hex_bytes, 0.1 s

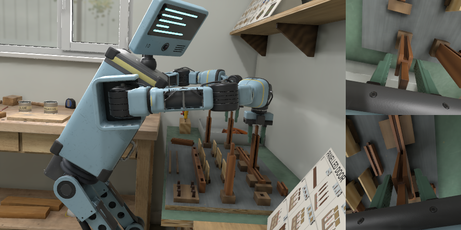R 369 331 1300, 0 100 0, 100 0 1, 40. L 337 325 1699, 0 100 0, -100 0 0, 41. Base. Camera 504, 1 18 98, 100 -6 0

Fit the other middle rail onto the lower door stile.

8017FF7EC800800800A3680A8038447FB7FA7FFFCE800800800
